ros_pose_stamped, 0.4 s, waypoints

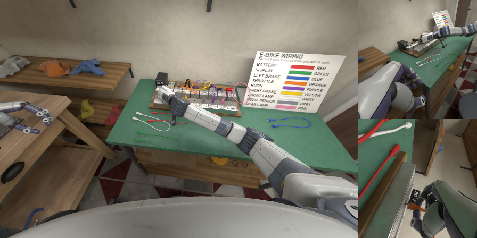R 670 28 83, 87 -25 -44, 32 94 9, 0, tips 18 35 106, 19 56 108, 7 45 63, -10 43 56, -22 42 51. L 390 479 183, -25 -49 -84, -75 64 -15, 24, tips 15 -28 124, 21 -66 125, 4 -66 125, -12 -67 122, -27 -69 109. Base. Camera 125 -4 537, 61 -3 -79, -5 -100 0
right_pose: {position: {x: 0.6696, y: 0.0278, z: 0.0826}, orientation: {x: 0.160, y: 0.832, z: -0.046, w: 0.529}}
right_gripper: {position: 0.0005}
right_thumb: {thumb_x: 0.0178, thumb_y: 0.0350, thumb_z: 0.1059}
right_index: {index_x: 0.0190, index_y: 0.0562, index_z: 0.1080}
right_middle: {middle_x: 0.0067, middle_y: 0.0448, middle_z: 0.0629}
right_ring: {ring_x: -0.0105, ring_y: 0.0431, ring_z: 0.0557}
right_little: {little_x: -0.0221, little_y: 0.0421, little_z: 0.0506}
left_pose: {position: {x: 0.3904, y: 0.4786, z: 0.1829}, orientation: {x: 0.381, y: -0.879, z: 0.182, w: 0.220}}
left_gripper: {position: 0.0238}
left_thumb: {thumb_x: 0.0151, thumb_y: -0.0275, thumb_z: 0.1244}
left_index: {index_x: 0.0210, index_y: -0.0661, index_z: 0.1254}
left_middle: {middle_x: 0.0041, middle_y: -0.0665, middle_z: 0.1250}
left_ring: {ring_x: -0.0124, ring_y: -0.0672, ring_z: 0.1217}
left_little: {little_x: -0.0274, little_y: -0.0688, little_z: 0.1093}
base: {forward: 0.0000, left: 0.0000, turn_left: 0.000}

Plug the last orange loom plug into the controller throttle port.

right_pose: {position: {x: 0.6686, y: 0.0283, z: 0.0779}, orientation: {x: 0.160, y: 0.832, z: -0.047, w: 0.529}}
right_gripper: {position: 0.0000}
right_thumb: {thumb_x: 0.0204, thumb_y: 0.0536, thumb_z: 0.0947}
right_index: {index_x: 0.0227, index_y: 0.0383, index_z: 0.0961}
right_middle: {middle_x: 0.0067, middle_y: 0.0448, middle_z: 0.0628}
right_ring: {ring_x: -0.0102, ring_y: 0.0425, ring_z: 0.0560}
right_little: {little_x: -0.0217, little_y: 0.0420, little_z: 0.0505}
left_gripper: {position: 0.0234}
left_thumb: {thumb_x: 0.0152, thumb_y: -0.0275, thumb_z: 0.1244}
left_index: {index_x: 0.0210, index_y: -0.0664, index_z: 0.1247}
left_middle: {middle_x: 0.0041, middle_y: -0.0658, middle_z: 0.1255}
left_ring: {ring_x: -0.0124, ring_y: -0.0671, ring_z: 0.1217}
left_little: {little_x: -0.0273, little_y: -0.0686, little_z: 0.1093}
base: {forward: 0.0000, left: 0.0001, turn_left: 0.000}
